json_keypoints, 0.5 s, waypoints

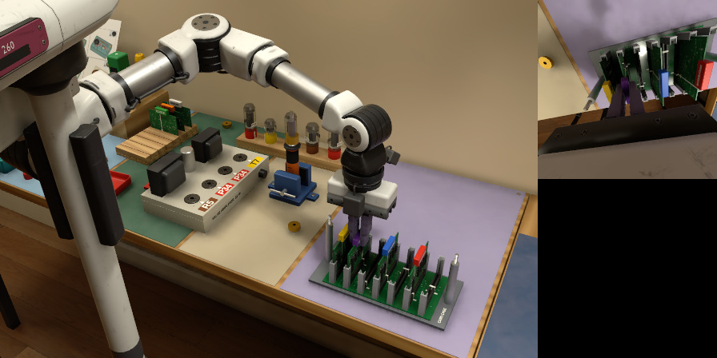R 404 -491 93, 0 0 -100, -25 -97 0, 9. Base. Camera -398 -576 751, 80 25 -55, 27 -96 -4
{"arm": {"points": [404.1, -490.5, 213.1, 407.3, -477.1, 93.0, 400.1, -504.8, 93.1]}, "base": [0.0, 0.0, 0.000]}

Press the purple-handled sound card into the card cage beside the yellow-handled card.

{"arm": {"points": [403.0, -489.8, 215.1, 408.4, -468.8, 95.0, 397.4, -510.9, 95.1]}, "base": [-0.6, 0.1, 0.000]}
